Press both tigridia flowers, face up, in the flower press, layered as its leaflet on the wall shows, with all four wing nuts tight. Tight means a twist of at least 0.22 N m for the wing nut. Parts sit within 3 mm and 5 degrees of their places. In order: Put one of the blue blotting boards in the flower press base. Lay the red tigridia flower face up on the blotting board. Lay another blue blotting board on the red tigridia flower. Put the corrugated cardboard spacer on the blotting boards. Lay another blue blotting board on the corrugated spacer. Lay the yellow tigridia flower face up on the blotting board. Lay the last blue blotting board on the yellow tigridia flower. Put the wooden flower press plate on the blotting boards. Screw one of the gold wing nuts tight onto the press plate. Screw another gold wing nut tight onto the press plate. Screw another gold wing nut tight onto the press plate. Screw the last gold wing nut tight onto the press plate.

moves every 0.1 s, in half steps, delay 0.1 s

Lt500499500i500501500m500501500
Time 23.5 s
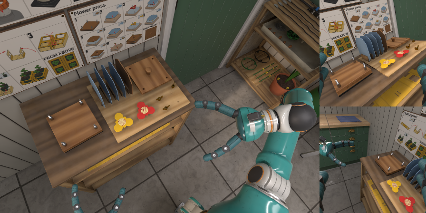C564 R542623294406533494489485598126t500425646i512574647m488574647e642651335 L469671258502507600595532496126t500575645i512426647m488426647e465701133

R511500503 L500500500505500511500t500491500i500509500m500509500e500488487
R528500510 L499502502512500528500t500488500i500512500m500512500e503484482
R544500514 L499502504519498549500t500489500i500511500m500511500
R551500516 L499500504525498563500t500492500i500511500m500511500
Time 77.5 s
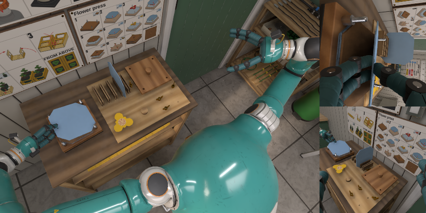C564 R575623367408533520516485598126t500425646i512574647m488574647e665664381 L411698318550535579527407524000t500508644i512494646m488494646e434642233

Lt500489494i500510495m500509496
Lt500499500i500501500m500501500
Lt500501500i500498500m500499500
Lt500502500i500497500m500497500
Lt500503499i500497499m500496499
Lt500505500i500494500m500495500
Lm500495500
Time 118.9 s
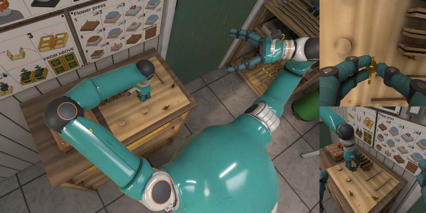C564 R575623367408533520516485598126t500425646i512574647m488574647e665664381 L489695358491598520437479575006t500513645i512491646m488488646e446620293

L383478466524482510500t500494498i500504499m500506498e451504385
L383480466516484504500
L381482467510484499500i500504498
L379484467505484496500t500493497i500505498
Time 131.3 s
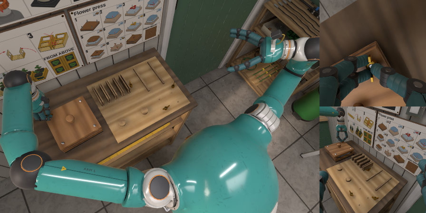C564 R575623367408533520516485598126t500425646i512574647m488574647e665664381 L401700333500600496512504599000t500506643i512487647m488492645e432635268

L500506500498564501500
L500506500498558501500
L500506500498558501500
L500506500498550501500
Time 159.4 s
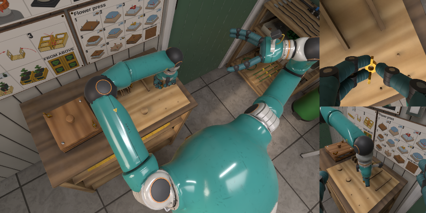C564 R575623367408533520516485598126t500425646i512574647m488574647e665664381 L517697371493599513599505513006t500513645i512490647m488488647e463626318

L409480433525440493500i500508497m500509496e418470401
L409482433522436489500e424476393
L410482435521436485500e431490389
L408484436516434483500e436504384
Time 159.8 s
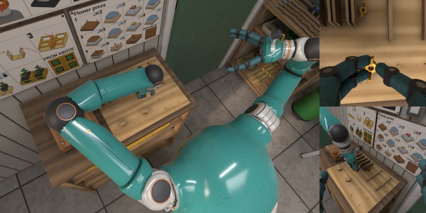C564 R575623367408533520516485598126t500425646i512574647m488574647e665664381 L497693357491596528582491557006t500512645i512490647m488489646e445622295

L405484435511432480500e445512379
L403486435508430479500e456514373
L403488435506430477500
L403488435501432475500
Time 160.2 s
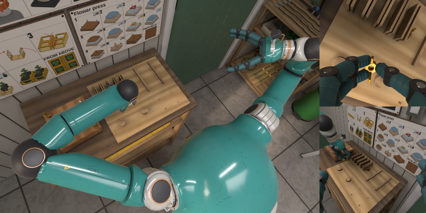C564 R575623367408533520516485598126t500425646i512574647m488574647e665664381 L475690342491595531539475589006t500512645i512490647m488489646e435625266

L403490435497432476500
L404490437491432478500
L404492437485434477500
L402494438481436479500
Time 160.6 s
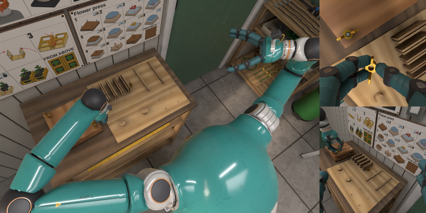C564 R575623367408533520516485598126t500425646i512574647m488574647e665664381 L454687328495598522485478596006t500512645i512490647m488489646e434632245

L401498436478438482500
L401502436477442486500
L401506436478446490500
L411514441481454493500
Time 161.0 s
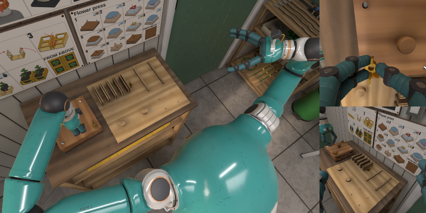C564 R575623367408533520516485598126t500425646i512574647m488574647e665664381 L433688313501600505442497582006t500512645i512490647m488489646e435635236

L424524450486462496500
L450530467494474500500
L476530484496484501500
L492518494
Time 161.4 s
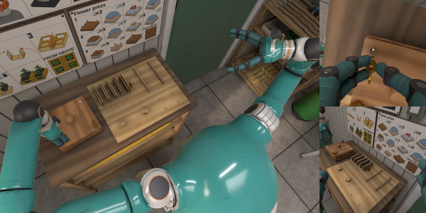C564 R575623367408533520516485598126t500425646i512574647m488574647e665664381 L422694305504600498426504567006t500512645i512490647m488489646e436637233

L498506501
hold
hold
L495508497498492501500
L492516494496484499500
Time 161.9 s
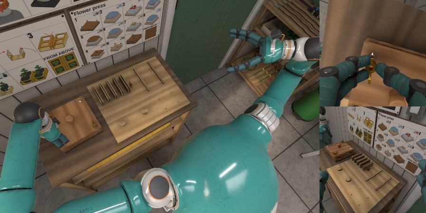C564 R575623367408533520516485598126t500425646i512574647m488574647e665664381 L421695305503600498425504566006t500512645i512490647m488489646e436637233

L494518495
L498514499
L500510500
L500508500
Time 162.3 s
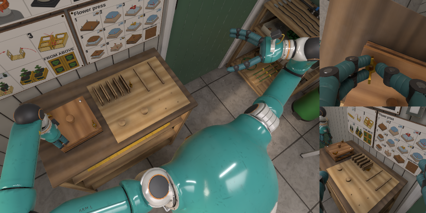C564 R575623367408533520516485598126t500425646i512574647m488574647e665664381 L420698304504600496421505561006t500512645i512490647m488489646e435637234

L500508500
L500508500500502500500
L501504502500516500500
L501502502500536500500
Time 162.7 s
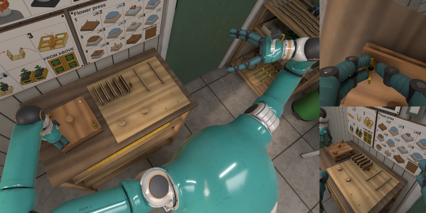C564 R575623367408533520516485598126t500425646i512574647m488574647e665664381 L420700304504600496422505563006t500512645i512490647m488489646e435637234

L501502502501566502500
L502502501501592502500
L502502501500602500500
L502500501498602501500
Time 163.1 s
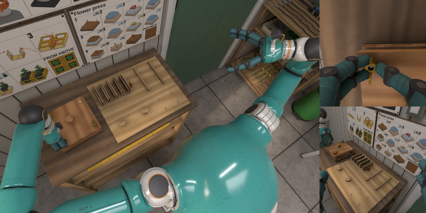C564 R575623367408533520516485598126t500425646i512574647m488574647e665664381 L420700304501600496467505594006t500512645i512490647m488489646e435638234

L502502501498588501500
L502502501500568500500
L502500501500538500500
L500500500500512500500
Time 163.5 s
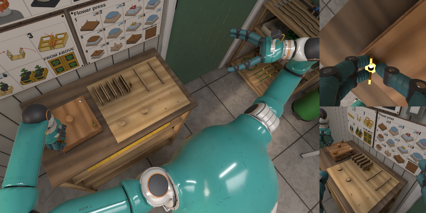C564 R575623367408533520516485598126t500425646i512574647m488574647e665664381 L421700304498600495526505597006t500512645i512490647m488489646e435638234

hold
hold
Lt500495498i500504498m500504499
L499500496502502499500t500501500i500501500m500501500
L496500487505502496500t500502500i500499500m500499500
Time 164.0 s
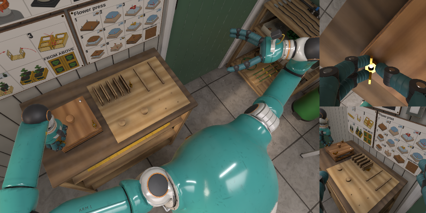C564 R575623367408533520516485598126t500425646i512574647m488574647e665664381 L421700304498600495528505596006t500513645i512489647m488489646e435638233

L497498476507502494500t500502500i500497500m500497500
L512500471t500502499i500495500m500495500
L526502467t500503499i500490500m500491500
L511502455t500507498i500487500m500488500
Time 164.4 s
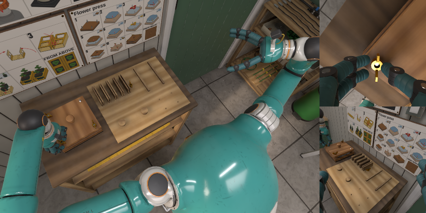C564 R575623367408533520516485598126t500425646i512574647m488574647e665664381 L423699300501600499530501595018t500521646i512486647m488486646e438638227

L488500445t500508498i500489500e520510454
L461500460499492498500t500505498
L445500491500484500500t500501499
L456502528498480501500
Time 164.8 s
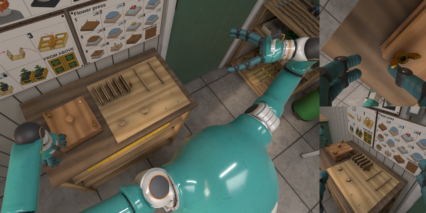C564 R575623367408533520516485598126t500425646i512574647m488574647e665664381 L419699291502600499526500597039t500531645i512475647m488475646e440639222

L481502556500480500500t500499500
L521502554500482500500
L553500536500482500500t500501501
L562500498501480502500
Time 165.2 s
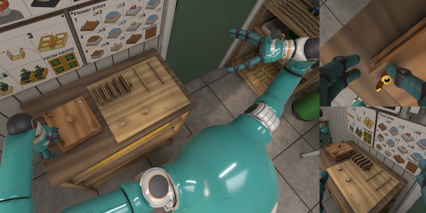C564 R574623367408533520516485598126t500425646i512574647m488574647e665664381 L418700300502600499512501599036t500528644i512474647m488475646e437638230

L552500464500480500500t500501501
L517500445499482498500
L480502448500482500500t500498501
L455502476500482500500t500496500
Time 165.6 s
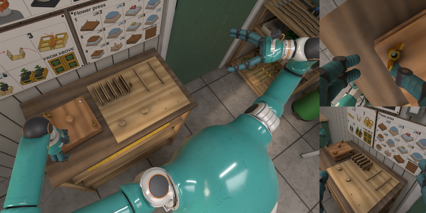C564 R575623367408533520516485598126t500425646i512574647m488574647e665664381 L425700293501600499497501600041t500532646i512474647m488475646e441639220

L447500510500482500500t500495500
L465500542500480500500t500496500
L496502562500480500500
L534502550500482500500t500502500
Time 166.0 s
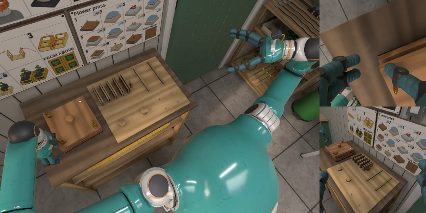C564 R575623367408533520516485598126t500425646i512574647m488574647e665664381 L417700296502600499482501598033t500524645i512474647m488475646e438638227

L559500524500482500500
L558500485502482499500t500503500
L538500453502482499500t500501500e522510449
L500500446499482498500
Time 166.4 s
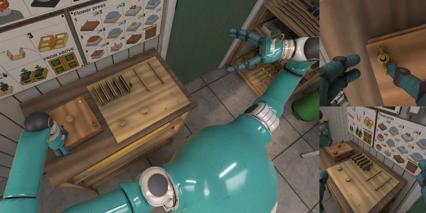C564 R575623367408533520516485598126t500425646i512574647m488574647e665664381 L428700298501600500469500595038t500530646i512474647m488475646e440638223

L466500458499482498500
L449502490500482500500t500497499
L450502528500482500500t500498499
L479502554498480501500
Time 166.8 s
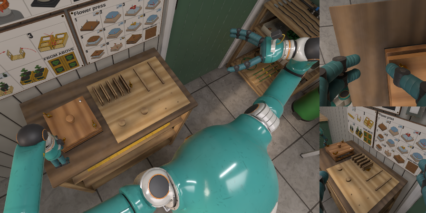C564 R575623367408533520516485598126t500425646i512574647m488574647e665664381 L421700293502600501456500590034t500526645i512474647m488475646e440639223

L514502561500480500500
L545500539500482500500t500503501
L563500508500482500500t500503501
L552500472500482500500
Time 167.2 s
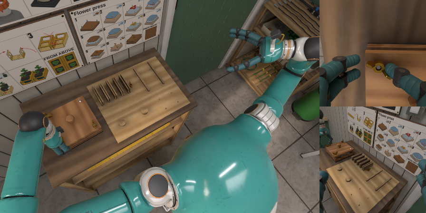C564 R574623367408533520516485598126t500425646i512574647m488574647e665664381 L425700302502600500443501582037t500529645i512474647m488475646e437638228

L522500447500482500500
L483500451502482499500
L453500470500482500500t500496499
L446502508499480498500
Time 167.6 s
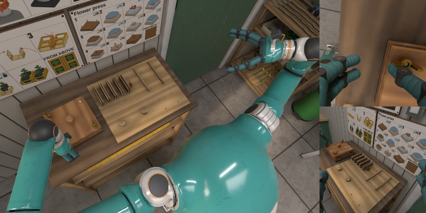C564 R575623367408533520516485598126t500425646i512574647m488574647e665664381 L428700293501600501432500574037t500528646i512474647m488475646e441638220

L457502544500482500500
L491502555500490500500
L528500550
L540498528t500503501
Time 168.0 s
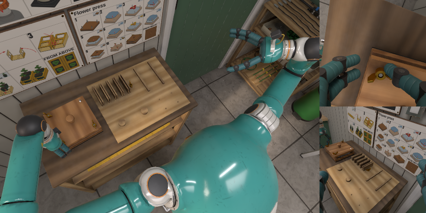C564 R574623367408533520516485598126t500425646i512574647m488574647e665664381 L422701301502600501425501566034t500526645i512474647m488475646e437638229

L531498505500500500500
L499500498498500499500
L471500502497500497500
L463500503497500497500t500498500
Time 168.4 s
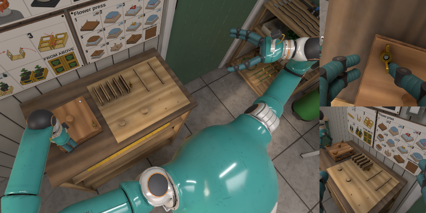C564 R575623367408533520516485598126t500425646i512574647m488574647e665664381 L425700303502600500425502566037t500529646i512474647m488475646e436638231

L471500500497500497500
L485500500
hold
hold
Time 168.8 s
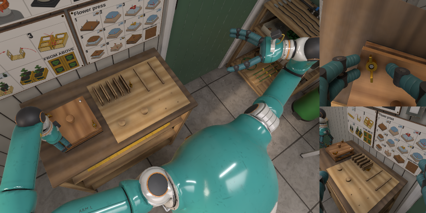C564 R575623367408533520516485598126t500425646i512574647m488574647e665664381 L420700304504600498425505566036t500527646i512474647m488475646e435638233

Lt500495500i500505500m500504501
L498500499t500494500
Lt500494500i500506500m500505500
Lt500494500i500506500m500506500
Lt500494500i500506500m500506500
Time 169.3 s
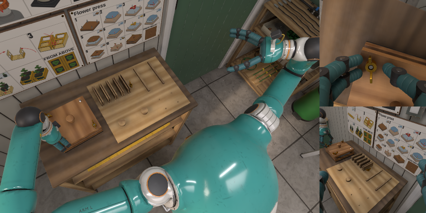C564 R575623367408533520516485598126t500425646i512574647m488574647e665664381 L420700304504600498425504566025t500521646i512479647m488479647e436638233

Lt500494500i500506500m500506500
Lt500494500i500506500m500506500
Lt500494500i500506500m500506500
Lt500494500i500506500m500506500
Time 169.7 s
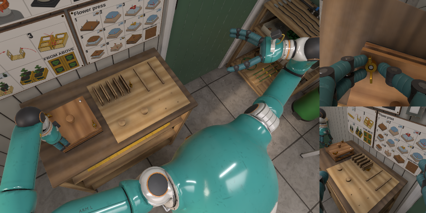C564 R575623367408533520516485598126t500425646i512574647m488574647e665664381 L420700304504600498425504566011t500514646i512486647m488486647e435638233

Lt500499500i500506500m500501500
Lt500495498i500504498m500505498
L500502500t500490495i500507496m500508496
Lt500485493i500510495m500511495
hold
L500500500500502500500i500511495
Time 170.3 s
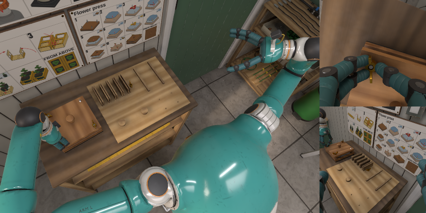C564 R575623367408533520516485598126t500425646i512574647m488574647e665664381 L420700304504600498425504566005t500511645i512488647m488489646e435638233

L499500498500504500500
L499502498500508500500m500508497
L499502498500512500500
L500500500500514500500
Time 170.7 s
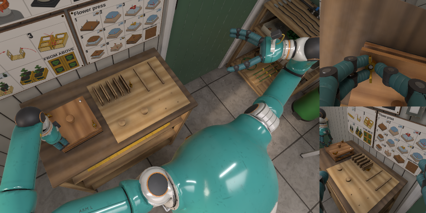C564 R575623367408533520516485598126t500425646i512574647m488574647e665664381 L420700304504600498429504570005t500511645i512489647m488489646e436638233

L500500500500518500500
L500502500498528501500
L500502500498542501500
L500500500500558500500
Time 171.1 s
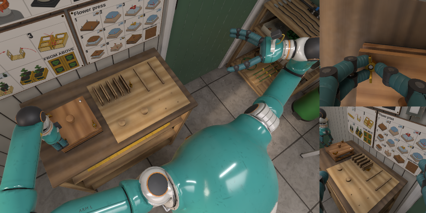C564 R575623367408533520516485598126t500425646i512574647m488574647e665664381 L420700304504600497446505584005t500511645i512489647m488490646e435638233

L502500499501578502500
L502502499499594502500
L502502499498600501500
L502500499498600501500
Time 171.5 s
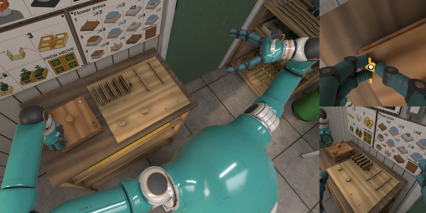C564 R575623367408533520516485598126t500425646i512574647m488574647e665664381 L421700304501600496509504599005t500511645i512488647m488490646e435638234

L501500498501590502500
L499502498501578502500i500513495m500505499
L500502500498566501500i500515494m500502500
L498504501498558501500t500492497i500513495m500503499
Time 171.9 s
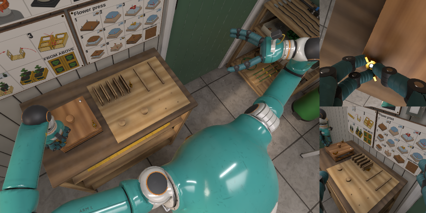C564 R575623367408533520516485598126t500425646i512574647m488574647e665664381 L421700303499600496564504577000t500506643i512486648m488495644e435638233

L498504501500556500500
L500504500501556502500t500493497m500503498
L500504500501556502500
L500506500500554500500
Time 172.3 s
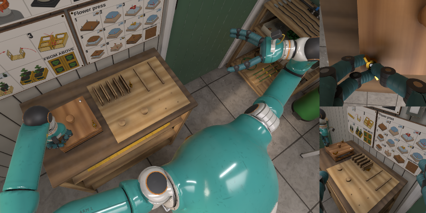C564 R575623367408533520516485598126t500425646i512574647m488574647e665664381 L421700303497600497590504544000t500506643i512483648m488496644e436638232

L501506502498542501500
L499506502499528502500i500517493m500501500
L499506502501522502500
L499506502500522500500
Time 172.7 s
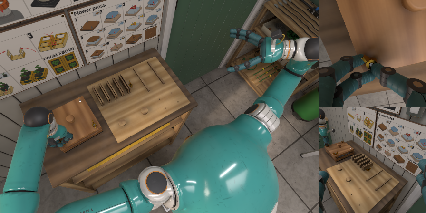C564 R575623367408533520516485598126t500425646i512574647m488574647e665664381 L421700303496600497597504523000t500506643i512482649m488497643e436638231

L499506502500522500500
L498500501500500500500
hold
hold
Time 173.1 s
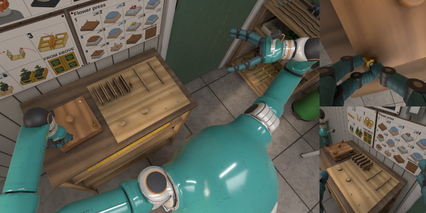C564 R575623367408533520516485598126t500425646i512574647m488574647e665664381 L421699303497600497598504520000t500507643i512483648m488497643e436638231

L501502502
hold
Lt500493497i500516494
L499502502500492500500t500497499i500508498
L499502504500476500500t500501500i500499500
L500502506502464499500t500502500i500498500m500498500
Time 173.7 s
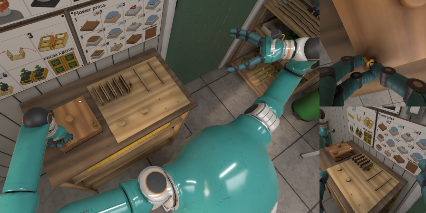C564 R575623367408533520516485598126t500425646i512574647m488574647e665664381 L421699303497600497597503525000t500507643i512483649m488497643e436638232

L500504506501460498500t500503500i500496500m500497500
L502494506501466498500t500505501i500495500m500496500
L502480506502478499500t500513502i500493499m500488501
L505460509502486501500t500517502i500493498m500481501
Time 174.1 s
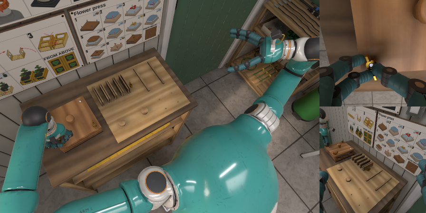C564 R575623367408533520516485598126t500425646i512574647m488574647e665664381 L421698304499600497587502549007t500510643i512479649m488492644e436638232

L510446514501488502500i500496499m500482502
L530446537507480504500t500508501i500498499m500490502
L555456565521468506500m500497501
L571470583531456507500i500501500
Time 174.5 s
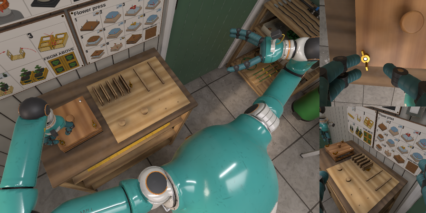C564 R575623367408533520516485598126t500425646i512574647m488574647e665664381 L426688310496600502579502561033t500525645i512474647m488475646e435637236

L578482592538450507500
L580492593541444504500
L581500595539440499500e489494562
L579506595531436491500
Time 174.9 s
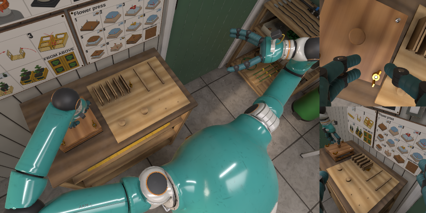C564 R575623367408533520516485598126t500425646i512574647m488574647e665664381 L443684331485595526550485585033t500525645i512475647m488475646e432636247

L579510597521434485500
L577518596509434481500
L574520595502434479500
L571524591492434480500e534502647
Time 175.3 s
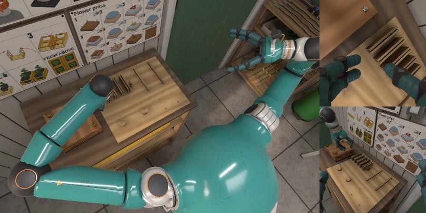C564 R575623367408533520516485598126t500425646i512574647m488574647e665664381 L460687352480594528501471596033t500525645i512475647m488475646e433638277

L566526587482438480500e551500643
L563530583476444482500
L562538582473448485500
L558546576474454489500
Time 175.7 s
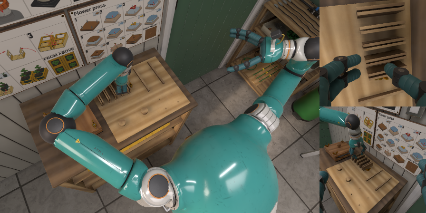C564 R575623367408533520516485598126t500425646i512574647m488574647e665664381 L474693371485599505455489589033t500525645i512475647m488475646e447640308

L552552568477460494500
L536552550487470498500
L521544529494480500500
L508528512
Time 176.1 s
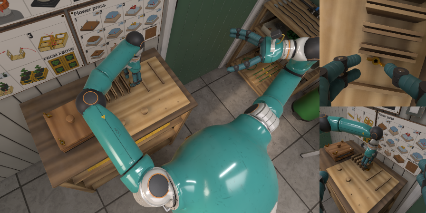C564 R575623367408533520516485598126t500425646i512574647m488574647e665664381 L484704384491599487432503574033t500525645i512475647m488475646e461647324

hold
L498502501502500501500
hold
hold
